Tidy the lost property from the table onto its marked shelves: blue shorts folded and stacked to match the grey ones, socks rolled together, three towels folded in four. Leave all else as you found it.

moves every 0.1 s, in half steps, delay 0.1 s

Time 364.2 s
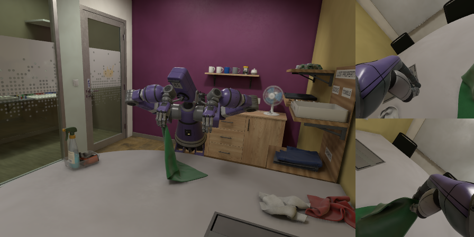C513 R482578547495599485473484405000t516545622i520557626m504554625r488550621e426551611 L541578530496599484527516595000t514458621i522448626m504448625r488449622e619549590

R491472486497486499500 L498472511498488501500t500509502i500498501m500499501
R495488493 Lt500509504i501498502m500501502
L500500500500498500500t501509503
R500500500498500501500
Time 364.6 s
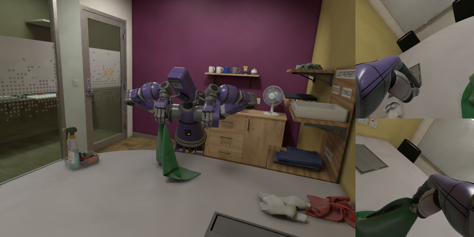C513 R481573544497599483480483403000t516545622i520557626m504554625r488550621e424551613 L540574532496598483520518596000t514461622i522447626m504449626r488449622e617545591

Lt500500501i500501500
Lt501500501i499501500
Lt501499501i499502500
L500500500t501498500
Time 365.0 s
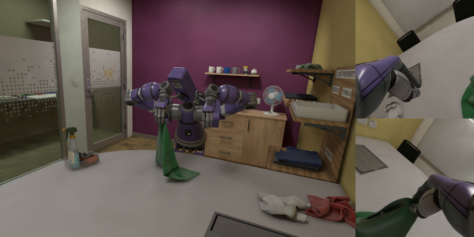C513 R481573544497598482480482404000t516545622i520557626m504554625r488550621e424551613 L540574532496598483519518597000t514462624i522448626m504450626r488449622e617545591

Lt500497500
Lt500497500
Lt501496501i500500499
Lt501493498i499505498m500502498
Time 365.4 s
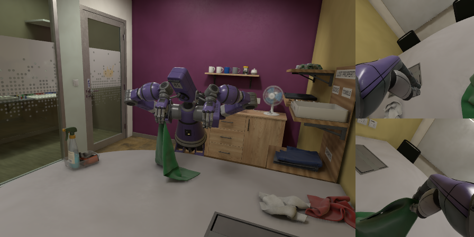C513 R481574544497598482480482404000t516545622i520557626m504554625r488550621e424551613 L540574532496598483519517597000t514460624i521449626m504450626r488449622e617545591

Lt503482493i499510496m500505497
Lt501493497i500503499m500502499
Lt502497499i500500499m500499500
Lt501499499i500499500m500499500
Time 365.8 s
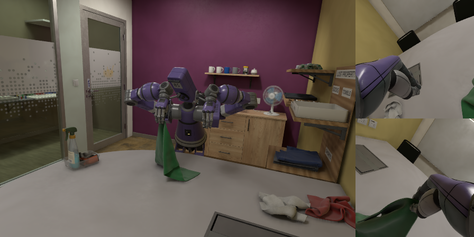C513 R481574544497598482480482404000t516545622i520557626m504554625r488550621e424551613 L540574532496598483519517597000t514459624i521452625m504451625r488449622e617545591

hold
Lt501496498m500501500
hold
hold
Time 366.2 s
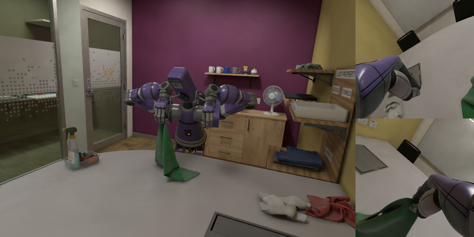C513 R481574544497598482480482404000t516545622i520557626m504554625r488550621e424551613 L540574532496598483519517597000t514461624i521452625m504450625r488449622e617545591

hold
hold
hold
hold
Lt501496499
